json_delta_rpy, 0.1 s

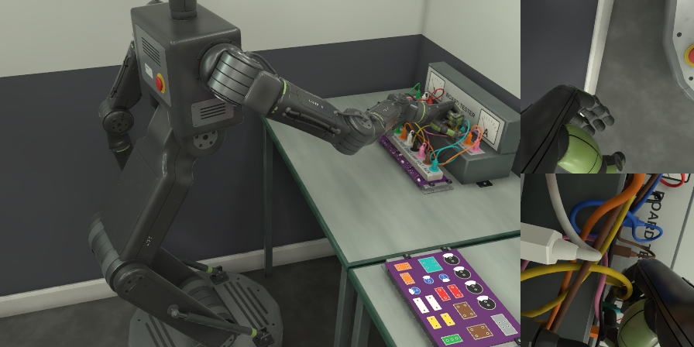R 735 -274 898, 43 -79 -44, 90 41 14, 0, tips 13 39 106, 18 60 111, 7 45 63, -10 43 56, -22 42 50. L -161 304 438, -69 -32 -65, -40 -58 71, 36, tips 15 -21 124, 21 -72 126, 4 -73 125, -12 -73 122, -27 -75 109. Base. Camera -436 -1167 1668, 41 73 -55, 87 -49 -1

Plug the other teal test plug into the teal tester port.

{"right": {"position": {"x": 1.2, "y": 0.5, "z": 3.4}, "rotation": {"roll": -0.2, "pitch": 0.7, "yaw": -0.1}}, "left": {"position": {"x": -0.3, "y": 0.0, "z": -0.1}}}
